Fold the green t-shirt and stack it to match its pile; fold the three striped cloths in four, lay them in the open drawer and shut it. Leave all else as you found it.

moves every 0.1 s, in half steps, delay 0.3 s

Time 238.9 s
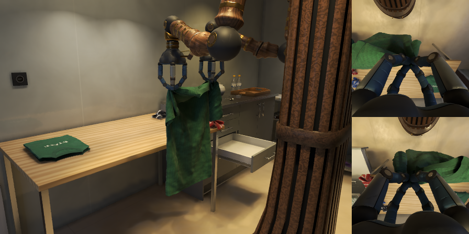C514 R550532603500600500400500497012t500484674i512500672m499515673r487500672e640495561 L496535546500600500503500400007t500514674i512501673m500487673r487500673e539491455

hold
hold
hold
R503500500 L503500500
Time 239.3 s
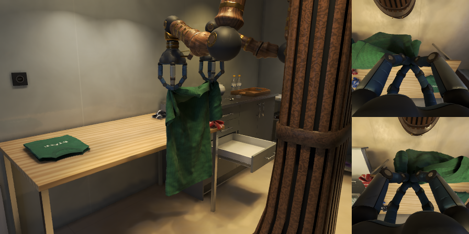C514 R550532603500600500400500497012t500484674i511500672m499515673r487500672e640495561 L496535546500600500503500400007t500514674i512501673m500487673r487500673e539491455

R503506500e496506502 L503506500e501508506
R503514500e496516502 L503512500e501516506
R503520500e496524502 L503520500e502524504
R503526500e496530502 L503528500e502532504
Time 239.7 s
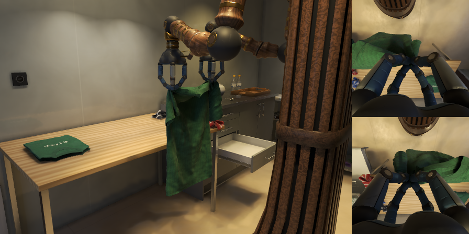C514 R550532603500600500400500497012t500484674i511500672m499515673r487500672e640495561 L496535546500600500503500400007t500514674i512501673m500487673r487500673e539491455

R503534500e496538502 L503534500e502538504
R503542500e499540502 L503540500e500542503
R503548500e500540500 L504548498e500540500
R503548500e500540500 L504548498e500540500
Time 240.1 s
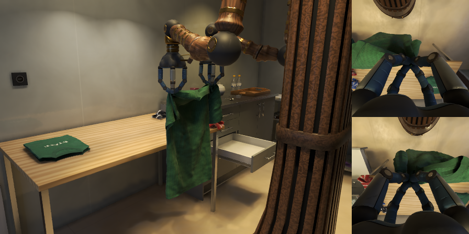C514 R550537603500600500400500497012t500484674i511500672m499515673r487500672e640499561 L496541546500600500503500400007t500514674i512501673m500487673r487500673e539496455

R503540500e499540502 L503540500e502542504
R501538498e497540500 L503540500e502542504
R503540500e497540500 L503540500e500540503
R503536500e498540503 L503536500e502540504
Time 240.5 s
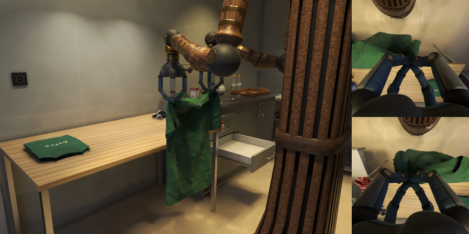C514 R550548603500600500400500497012t500484674i511500672m499515673r487500672e640509561 L496551546499600500503500400007t500514674i512501673m500487673r487500673e539505454

R501536498e498540503 L503536500e502540504
R503536500e497540500 L502536497e502540504
R503538500e497540500 L502538497e500540503
R503538500e497540500 L503538500e499540504
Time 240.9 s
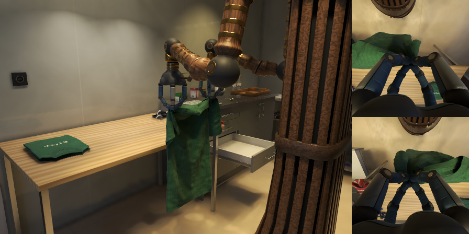C514 R550557603500600500400500497012t500484674i511500672m499515673r487500672e640518561 L496560546500600500503500400007t500514674i512501673m500487673r487500673e539514454

R503536500e496540502 L503536500e501542506
R503538500e499540502 L503538500e502542504
R501538498e499540502 L503538500e502540504
R503538500e497540500 L503536500e501540506
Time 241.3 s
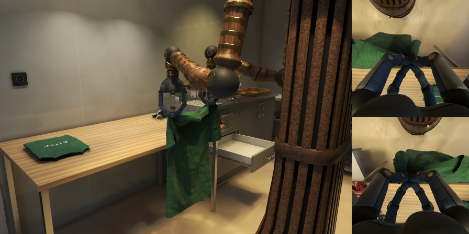C514 R550566603500600500400500497012t500484674i511500672m499515673r487500672e640526561 L496569546500600500503500400007t500514674i512501673m500487673r487500673e539523454

R503538500e497540500 L503538500e500540503
R503538500e499540502 L503538500e500540503
R503536500e498540503 L501536498e502540504
R503538500e497540500 L501538498e502540504
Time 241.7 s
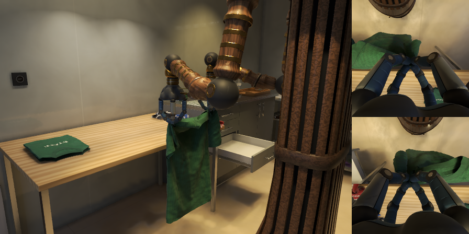C514 R550574603500600500400500497012t500484674i511500672m499515673r487500672e640535561 L496578546500600500503500400007t500514674i512501673m500487673r487500673e539532454

R503540500e497540500 L503540500e500540503
R503540500e499540502 L503540500e500540503
R501538498e499540502 L503538500e502540504
R503536500e496540502 L503536500e502540504
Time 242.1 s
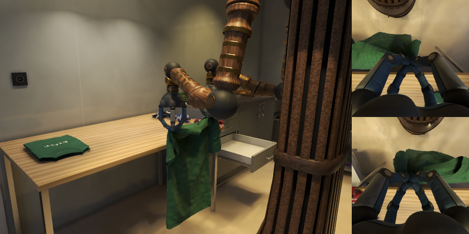C514 R550582603500600500400500497012t500484674i511500672m499515673r487500672e640544561 L496586546500600500503500400007t500514674i512501673m500487673r487500673e539541454

R503534500e496540502 L503534500e502540504
R503536500e496540502 L501536498e500540503
R501538498e497540500 L501538498e500540503
R501538498e497540500 L503538500e500540503
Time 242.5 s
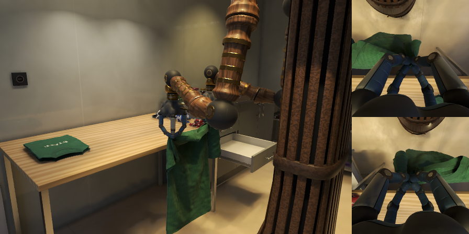C514 R550592603500600500400500497012t500484674i511500672m499515673r487500672e640553561 L496596546500600500503500400007t500514674i512501673m500487673r487500673e539550454

R503538500e499540502 L503538500e502540504
R503536500e498540503 L503536500e502540504
R503530500e496540502 L503530500e501540506
R503522500e493536503 L501522498e501538508
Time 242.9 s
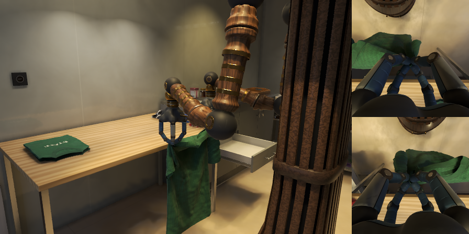C514 R550601603500600500400500497012t500484674i511500672m499515673r487500672e640562561 L496605546500600500503500400007t500514674i512501673m500487673r487500673e539559454

R503516500e495524504 L501514498e501526506
L503506500
L503502500
hold
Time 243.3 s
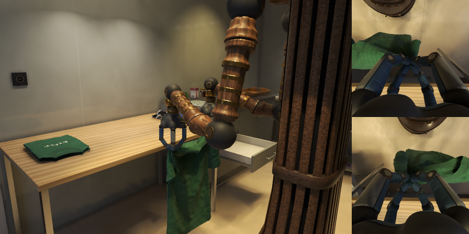C514 R550608603500600500400500497012t500484674i511500672m499515673r487500672e640571561 L496612546500600500503500400007t500514674i512501673m500487673r487500673e539568455

hold
hold
hold
B501500500
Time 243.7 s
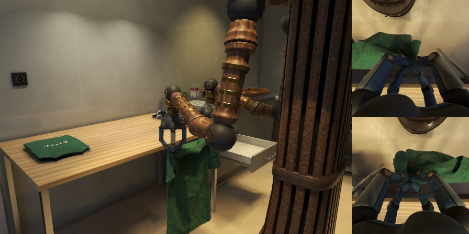C514 R550609603500600500400500497012t500484674i511500672m499515673r487500672e640572561 L496613546500600500503500400007t500514674i512501673m500487673r487500673e539569455

B506500500
R500500500 B512500500
B518500500
B524500500
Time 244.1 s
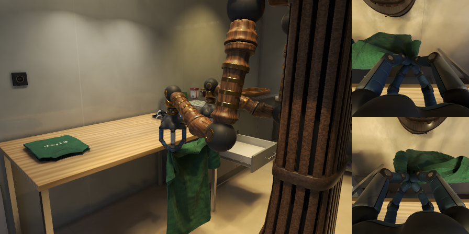C514 R550609603500600500400500497012t500484674i511500672m499515673r487500672e639572561 L496613546500600500503500400007t500514674i512501673m500487673r487500673e539569455

B530501500
B535501500
B539501500
B543500500
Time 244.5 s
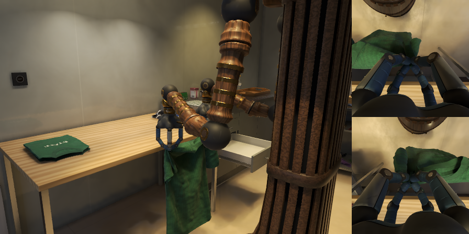C514 R545609608500600500400500497012t500484674i511500672m499515673r487500672e634572567 L491613551499600500503500400007t500514674i512501673m500487673r487500673e534569460

B547500500
B550501500
B552501499
B554501499
